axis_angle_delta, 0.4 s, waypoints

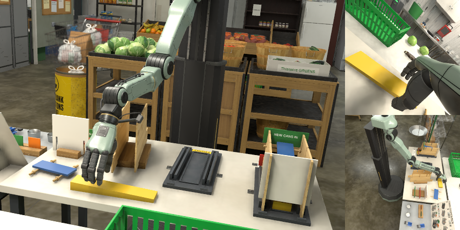R 790 75 57, 2 -6 -100, 96 30 0, 73, tips 20 10 149, 27 102 150, 5 101 150, -16 102 145. Base. Camera 1731 781 624, -86 -43 -29, -46 88 7

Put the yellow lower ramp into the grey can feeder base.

position: 0.8 0.2 -0.9; gripper: 7.3; thumb: 0.0 0.0 0.0; index: 0.0 0.0 0.0; middle: 0.0 0.0 0.0; ring: 0.0 0.0 0.0
